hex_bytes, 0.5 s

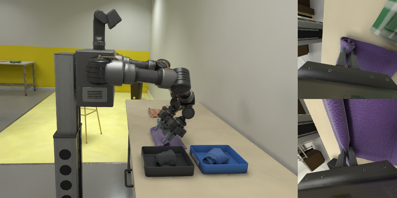R 119 531 1279, -57 82 -12, 80 58 16, 10. L 81 530 1475, -56 82 -12, 80 58 16, 11. Base. Camera 1385, 1 22 98, 100 -5 0

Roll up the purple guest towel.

8168897DD92F80F7F5F207F58887EE93D7FE801F2E800800800
